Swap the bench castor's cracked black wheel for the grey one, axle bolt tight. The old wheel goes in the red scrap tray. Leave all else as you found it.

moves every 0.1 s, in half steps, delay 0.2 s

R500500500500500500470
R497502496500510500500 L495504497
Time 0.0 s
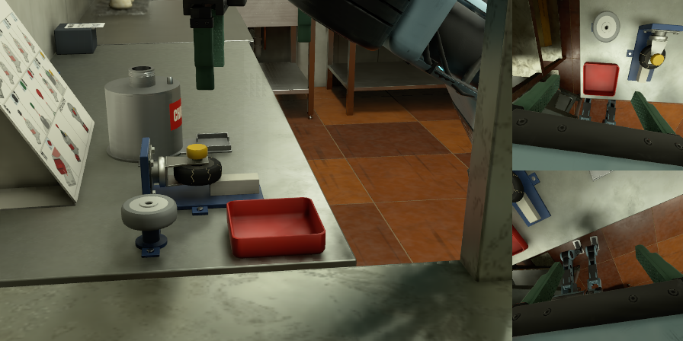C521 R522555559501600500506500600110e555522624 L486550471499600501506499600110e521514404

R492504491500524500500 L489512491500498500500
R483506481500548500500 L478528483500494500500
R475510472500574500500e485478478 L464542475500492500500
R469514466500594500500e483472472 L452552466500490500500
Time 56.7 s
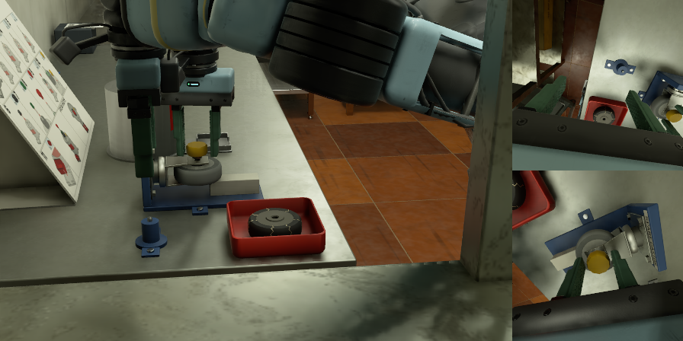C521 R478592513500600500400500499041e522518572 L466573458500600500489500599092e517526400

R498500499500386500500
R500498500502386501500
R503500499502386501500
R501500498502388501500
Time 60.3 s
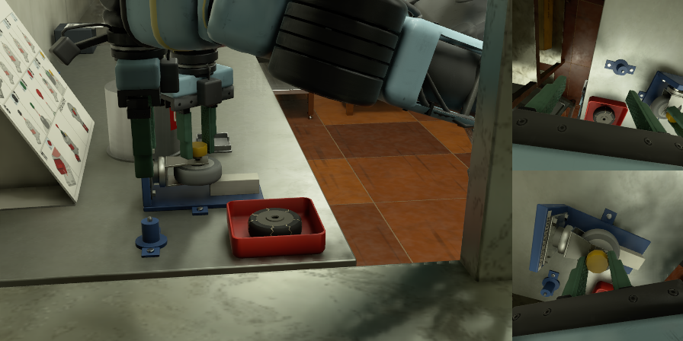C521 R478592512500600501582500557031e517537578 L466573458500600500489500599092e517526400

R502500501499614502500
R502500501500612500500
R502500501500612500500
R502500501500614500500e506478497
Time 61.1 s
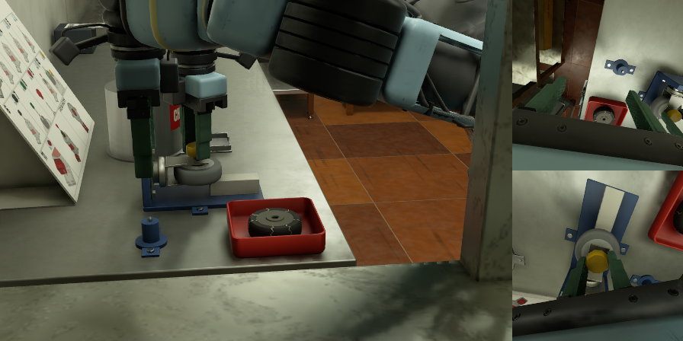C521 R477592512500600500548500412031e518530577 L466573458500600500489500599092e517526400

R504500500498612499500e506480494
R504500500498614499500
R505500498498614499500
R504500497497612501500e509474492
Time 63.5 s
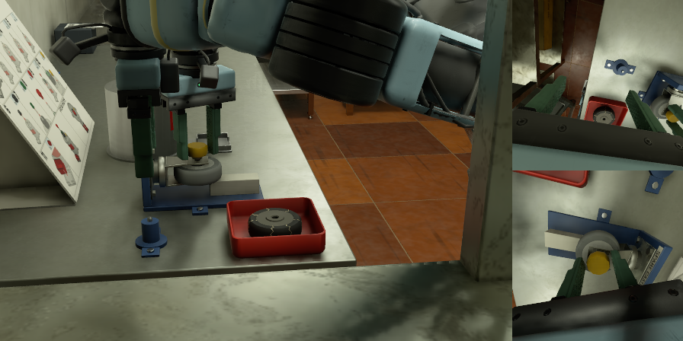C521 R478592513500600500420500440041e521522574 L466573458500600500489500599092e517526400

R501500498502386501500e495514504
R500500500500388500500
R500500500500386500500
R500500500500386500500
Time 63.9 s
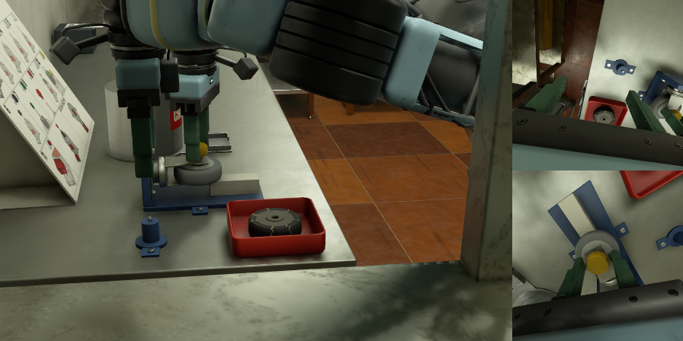C521 R478592512500600500490500400041e519526576 L466573458500600500489500599092e517526400

R500500500502386501500
R500502500502388501500
R500502500502388501500e496514503
R500500500500386500500
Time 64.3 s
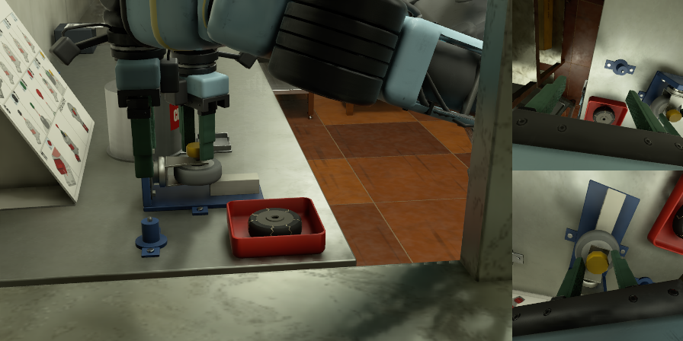C521 R478592513500600500560500420041e518531578 L466573458500600500489500599092e517526400

R500500500500386500500
R500500500500386500500
R500500500502386501500e497510498
R500500500502388501500
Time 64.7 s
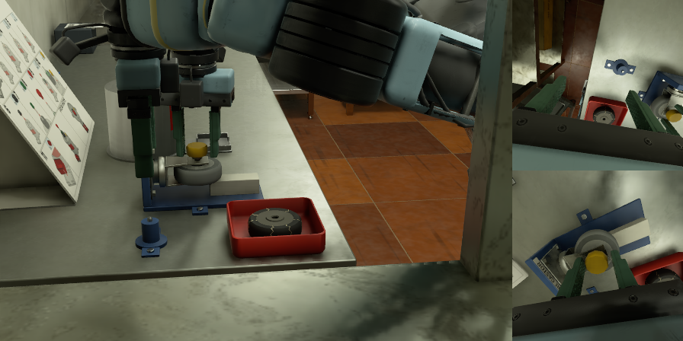C521 R478592513500600500600500501041e517535579 L466573458500600500489500599092e517526400

R500498500502388501500
R500498500500386500500
R500500500500386500500e497508498
R500502500502386501500
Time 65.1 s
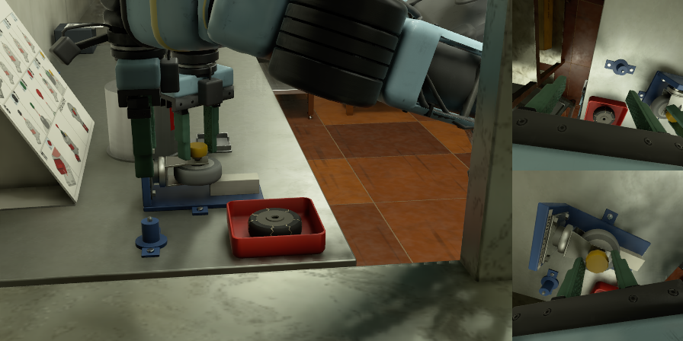C521 R478592513500600500566500575041e517537579 L466573458500600500489500599092e517527400

R500500500502394501500
R500502500501434498500
R498500499500476500500
hold
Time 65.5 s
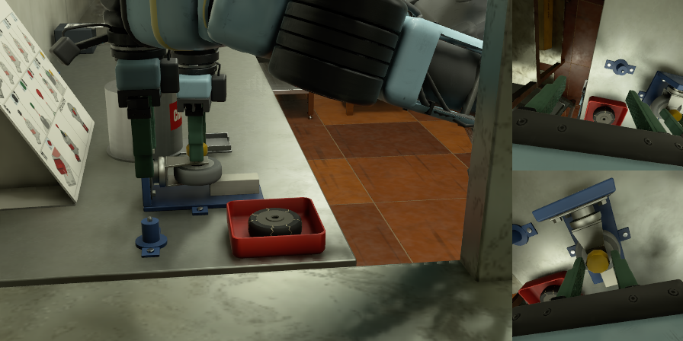C521 R478592513500600500495500600041e516540579 L466573458500600500489500599092e517526400

R500500500500500500460
hold
R500500500
R501500498
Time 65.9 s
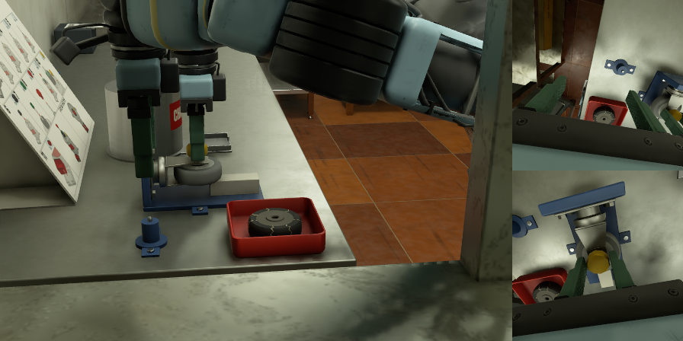C521 R478592513500600500490500600032e516540579 L466573458500600500489500599092e517526400

R501500498500508500500
R501500498500546500500
R501500498500588500500
R501500498498610499500e504486500
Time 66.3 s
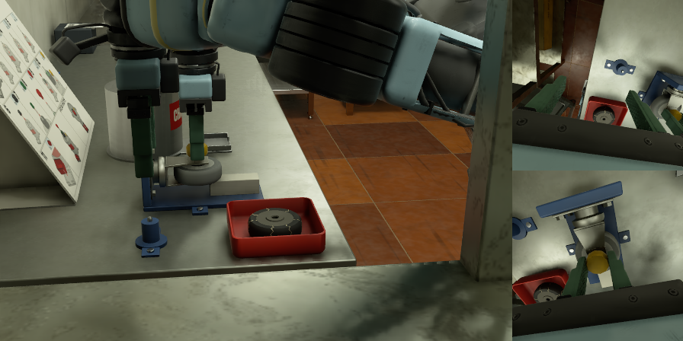C521 R478592513500600500496500600031e516540579 L466573458500600500489500599092e517526400

R501500498498614499500
R501500498498614499500
R501500498497614501500
R501500498497614501500e503486499
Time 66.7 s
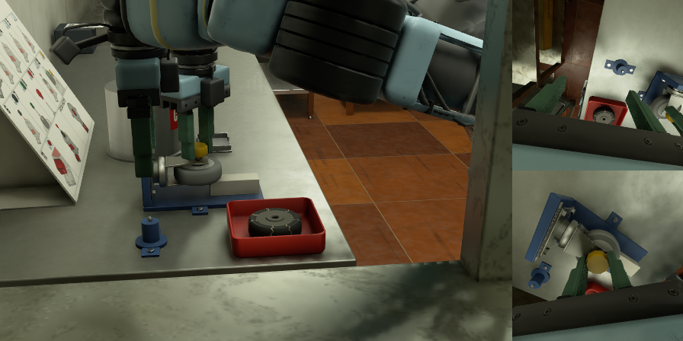C521 R478592513500600500569500573031e516538579 L466573458500600500489500599092e517526400

R501500498497612501500
R501500498499614502500
R503500499499614502500e504484500
R503500499499612502500
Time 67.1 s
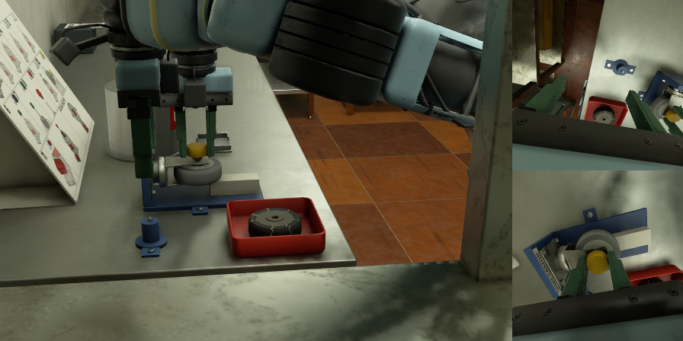C521 R478592513500600500600500498031e517535578 L466573458500600500489500599092e517526400

R503500499500612500500e505480496
R503500499500614500500
R503500499500614500500
R503500499498614499500e504482493
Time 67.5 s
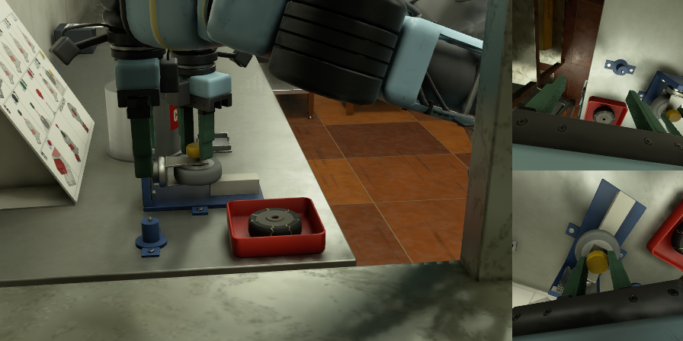C521 R478592513500600500565500424031e518532578 L466573458500600500489500599092e517526400

R503500499498614499500
R503500499498614499500
R503500499498612499500
R503500499497612501500e508474493
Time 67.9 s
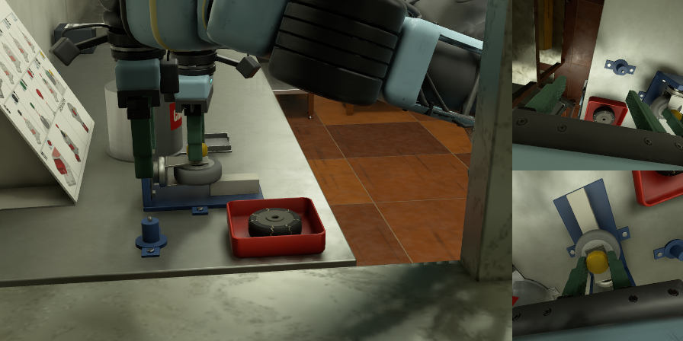C521 R478592513500600500487500401031e519528576 L466573458500600500489500599092e517526400

R503500499497614501500
R503500499497614501500
R503502499497614501500
R503502499497614501500
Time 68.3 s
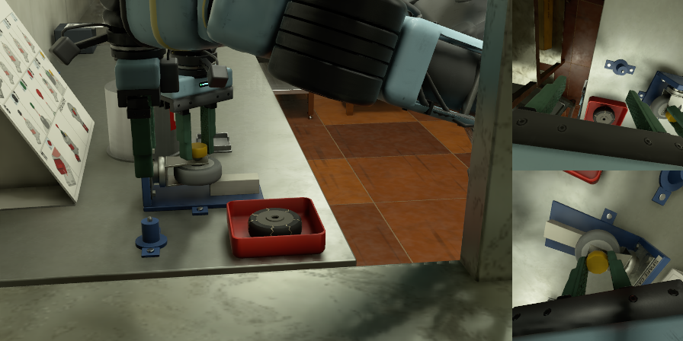C521 R478592513500600501418501443031e520523575 L466573458500600500489500599092e517526400

R501502498499604502500
R501500498499566502500
R501500498499526502500
hold
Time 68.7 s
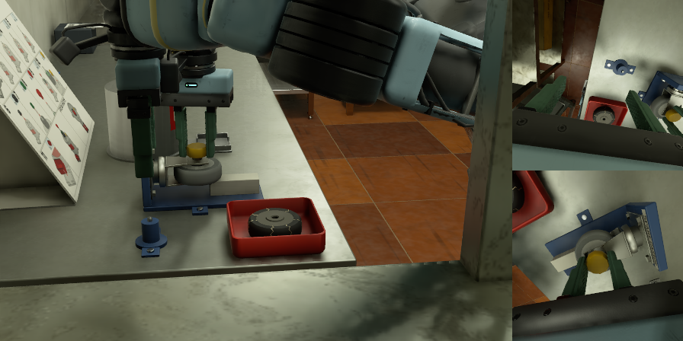C521 R478592513501600500401501517031e522519573 L466573458500600500489500599092e517526400

hold
R501500498499498502510
hold
hold
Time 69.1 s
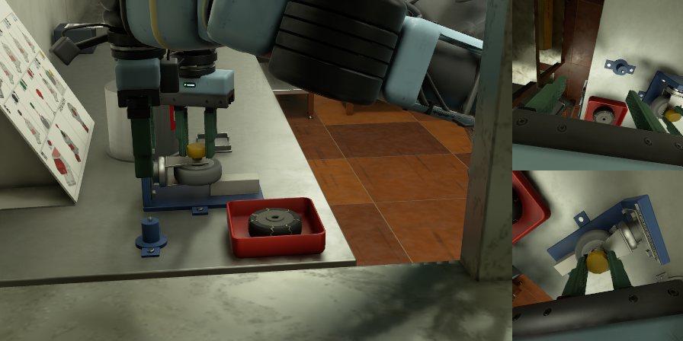C521 R478592513501600500402501522031e522518572 L466573458500600500489500599092e517526400

R499500502
R499500502502492501500e502496497
R500500500502454501500e499504502
R501500498500412500500
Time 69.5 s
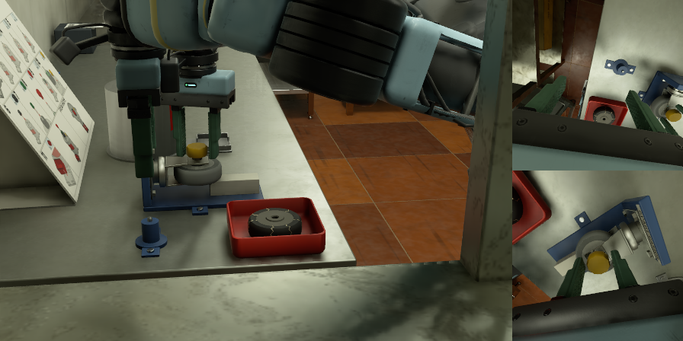C521 R478592513500600500402500521041e522518573 L466573458500600500489500599092e517526400

R500502500501392498500
R499502502502388501500
R499500502500386500500
R500500500500386500500e493518508
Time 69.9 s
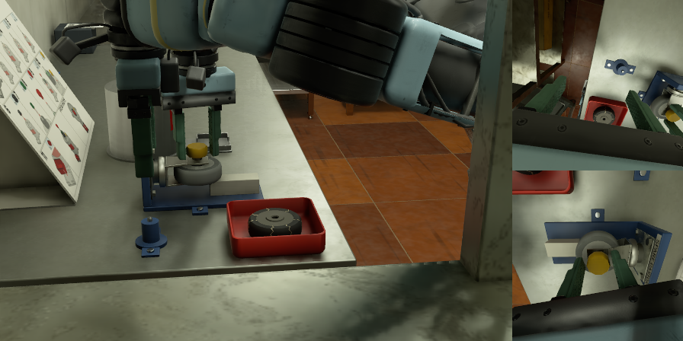C521 R478592512500600500409500459041e521521574 L466573458500600500489500599092e517526400

R500500500502386501500
R501500498502386501500
R500500500500386500500
R499500502500388500500
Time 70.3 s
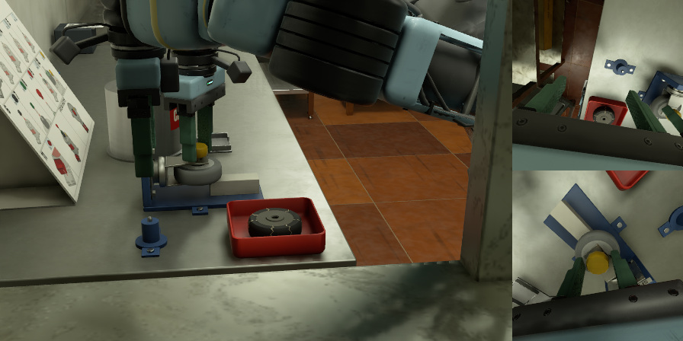C521 R478592513500600500470500405041e519526576 L466573458500600500489500599092e517526400

R500500500502386501500
R501500498502386501500e496514503
R501500498502386501500
R500500500500388500500
